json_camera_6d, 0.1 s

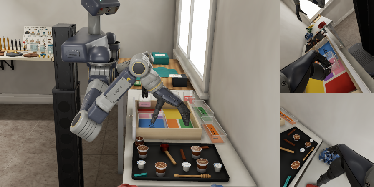R 106 97 1135, -3 94 33, 100 2 3, 96, tips 15 -12 123, 21 106 124, 4 106 125, -13 107 122, -28 104 102. L 29 13 1879, -2 96 27, -3 -27 96, 0, tips 15 -40 124, 25 -51 125, 7 -52 125, -10 -43 56, -22 -42 51. Base. Camera 1531, 2 -94 -33
{"right": {"position": [0.106, 0.097, 1.135], "rotation": [-0.022, -0.330, 0.944, 0.999, 0.016, 0.029], "gripper": 0.096, "thumb": [0.015, -0.012, 0.123], "index": [0.021, 0.106, 0.124], "middle": [0.004, 0.106, 0.125], "ring": [-0.013, 0.107, 0.122], "little": [-0.028, 0.104, 0.102]}, "left": {"position": [0.029, 0.013, 1.879], "rotation": [-0.999, -0.011, -0.035, -0.030, -0.272, 0.962], "gripper": 0.000, "thumb": [0.015, -0.040, 0.124], "index": [0.025, -0.051, 0.125], "middle": [0.007, -0.052, 0.125], "ring": [-0.010, -0.043, 0.056], "little": [-0.022, -0.042, 0.051]}, "base": [0.000, 0.000, 0.000]}

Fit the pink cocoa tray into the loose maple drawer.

{"right": {"position": [0.106, 0.097, 1.136], "rotation": [-0.022, -0.330, 0.944, 0.999, 0.016, 0.029], "gripper": 0.096, "thumb": [0.015, -0.012, 0.123], "index": [0.021, 0.106, 0.124], "middle": [0.004, 0.106, 0.125], "ring": [-0.013, 0.107, 0.122], "little": [-0.028, 0.104, 0.102]}, "left": {"position": [0.029, 0.017, 1.882], "rotation": [-0.998, -0.012, -0.054, -0.049, -0.263, 0.964], "gripper": 0.000, "thumb": [0.022, -0.077, 0.102], "index": [0.018, -0.031, 0.115], "middle": [0.004, -0.033, 0.112], "ring": [-0.010, -0.042, 0.056], "little": [-0.021, -0.042, 0.051]}, "base": [0.000, 0.000, 0.000]}
